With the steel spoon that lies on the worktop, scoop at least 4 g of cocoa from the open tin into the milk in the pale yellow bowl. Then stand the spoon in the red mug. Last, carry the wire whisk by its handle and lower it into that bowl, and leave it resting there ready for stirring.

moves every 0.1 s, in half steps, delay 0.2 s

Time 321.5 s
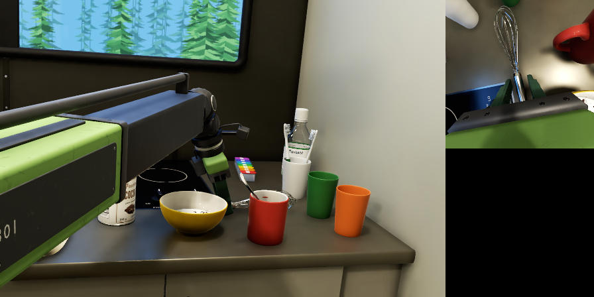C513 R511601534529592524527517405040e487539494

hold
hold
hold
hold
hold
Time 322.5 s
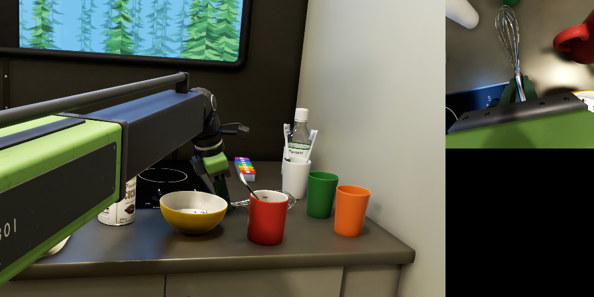C513 R511601535529593524527517405020e487539494

R501438499e494448497
R500434500e493446496
R500434500499500501500e494446497
R500438500e497446500
R500436500e499448499
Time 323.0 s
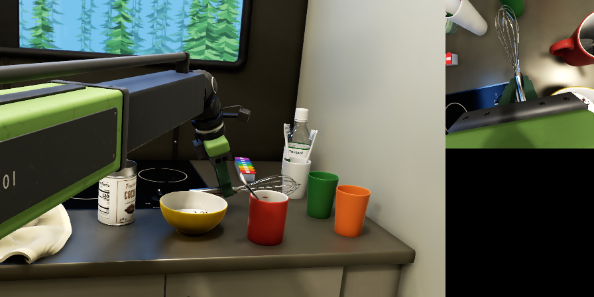C513 R511590534530592525527517405020e486528493

R500436500e500448500
R500438500e500448500
R501436501e500448500
R503436500e499448499
R501436499e499448499
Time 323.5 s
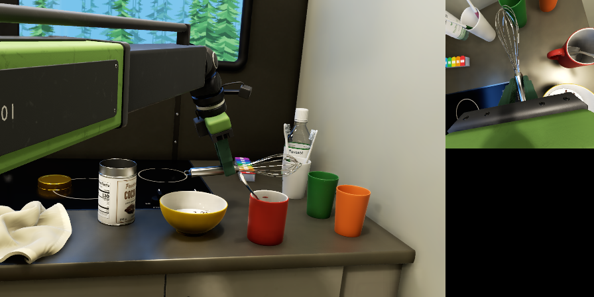C513 R511578534530592525527517405020e486516493

R500438500e500448500
R500438500e500448500
R500438500e500448500
R500442500e501448501
R500450500e506448506
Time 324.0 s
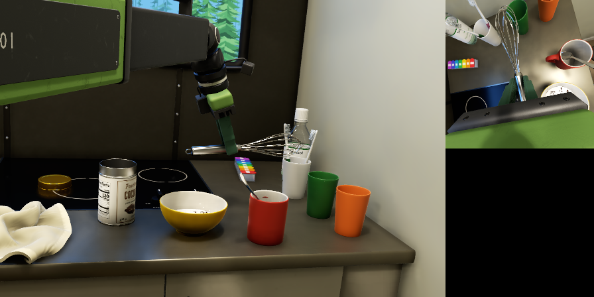C513 R511565535530592525527517405020e486503493

R500464500e506462506
R500480500e503480503
R500494500
hold
hold
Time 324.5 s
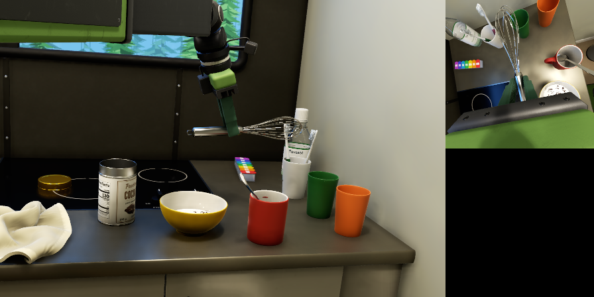C513 R511556535529593524527516405020e487493494

R497502497499502501500
R493504496499502504500
R483506491499504507500
R476508487497506511500
R465510478497510517500
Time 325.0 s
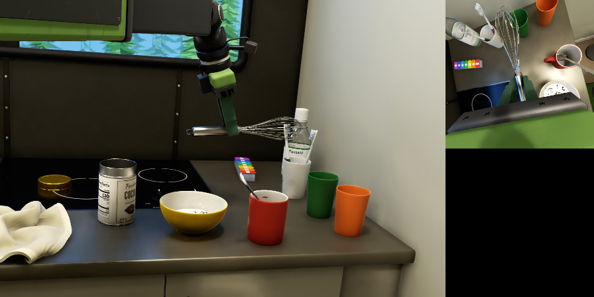C513 R511556534528593523526516405020e487493494

R455512474498514521500
R444514466496516527500
R434512461495518530500
R425512455494518534500
R421508454493518535500
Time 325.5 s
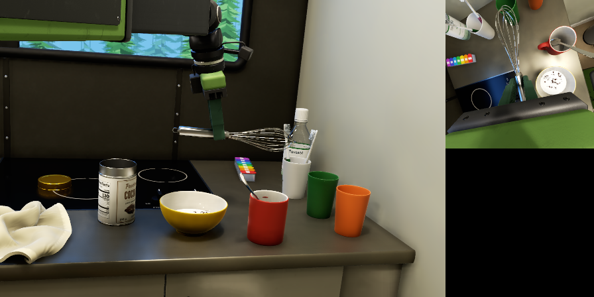C513 R502558529517597520515517403020e486493492

R420504453491518537500
R420498453488518537500
R421494454490518535500
R423492455488516534500
R431490458490514530500
